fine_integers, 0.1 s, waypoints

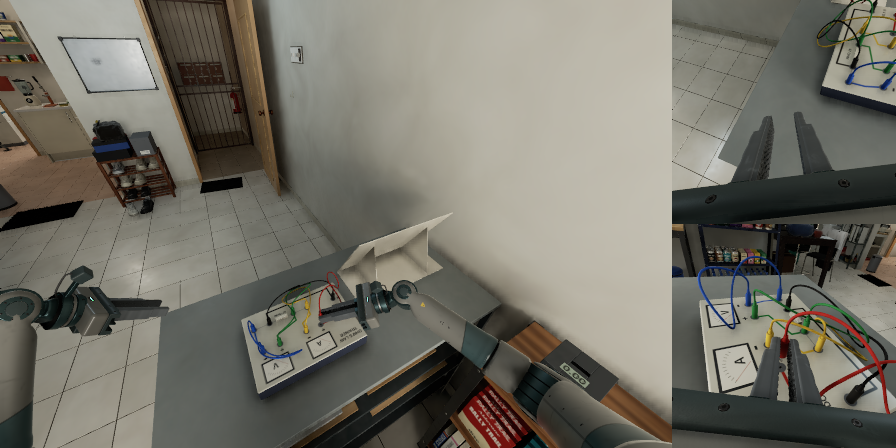R 581 -15 99, 9 92 -39, 99 -10 0, 11. L 579 425 206, 51 -43 -75, -65 -76 0, 28. Base. Camera 142 -8 766, 81 -8 -59, -10 -99 0
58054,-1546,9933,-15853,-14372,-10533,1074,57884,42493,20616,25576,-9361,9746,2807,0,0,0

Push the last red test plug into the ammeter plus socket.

58099,-1409,8585,-15466,-14137,-10747,0,57906,42478,20612,25558,-9402,9768,2807,23,-18,1
